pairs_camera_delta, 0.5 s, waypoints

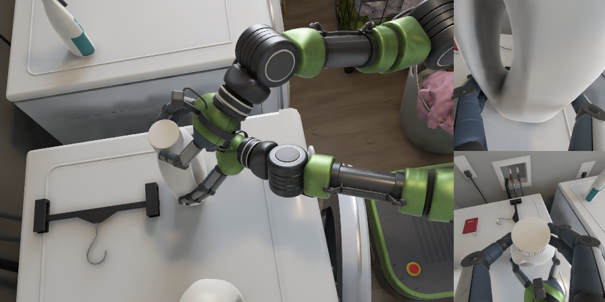R -104 -22 744, -72 23 66, 3 -93 37, 48, tips 0 -30 144, 12 34 146, -12 35 146. L -87 37 898, -85 29 44, -11 -91 39, 121, tips 0 70 146, 12 -70 147, -12 -68 147. Camera 1885, -11 -38 -92

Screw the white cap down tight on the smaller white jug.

R: position x=-2 y=+3 z=+0 rotation rx=+4.4 ry=+14.4 rz=+37.2 grip=-15 thumb thumb_x=+0 thumb_y=+14 thumb_z=-4 index index_x=+0 index_y=-12 index_z=-3 middle middle_x=+0 middle_y=-12 middle_z=-3 | L: position x=-1 y=+1 z=+1 rotation rx=+0.4 ry=-0.1 rz=-0.1 grip=-15 thumb thumb_x=+0 thumb_y=-29 thumb_z=+5 index index_x=+0 index_y=+19 index_z=+5 middle middle_x=+0 middle_y=+31 middle_z=+4
